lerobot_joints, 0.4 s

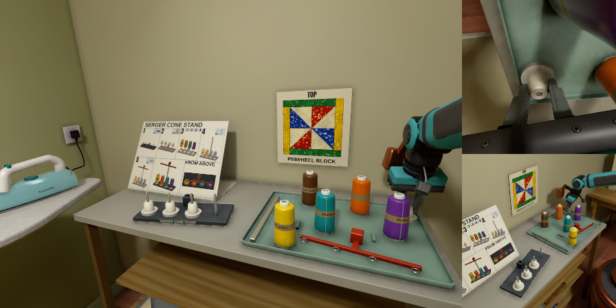R joints 15 -9 119 1 53 -4, 590 -138 38, 29 -6 -96, 20 98 0, 28. Camera -54 282 379, 96 8 -25, 7 -100 -6
{"j1.pos": 15.0, "j2.pos": -9.4, "j3.pos": 118.9, "j4.pos": 1.2, "j5.pos": 53.3, "j6.pos": -4.1, "grip.pos": 26}

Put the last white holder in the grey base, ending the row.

{"j1.pos": 15.0, "j2.pos": -9.7, "j3.pos": 117.3, "j4.pos": 1.2, "j5.pos": 55.4, "j6.pos": -4.0, "grip.pos": 19}
